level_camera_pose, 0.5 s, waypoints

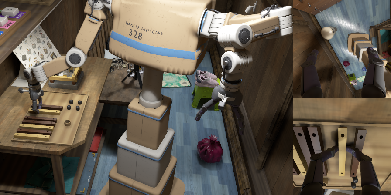R -513 1082 1363, 1 100 0, 5 0 100, 17, tips 0 -17 146, 0 17 147. L 289 646 794, 0 100 0, -91 0 41, 126, tips 0 75 146, 0 -74 147. Base. Camera 1113, 4 57 82, 100 -7 0
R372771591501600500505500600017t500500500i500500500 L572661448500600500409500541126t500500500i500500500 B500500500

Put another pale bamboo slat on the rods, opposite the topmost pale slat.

R372770591501600500505500600000t500525486i500464478
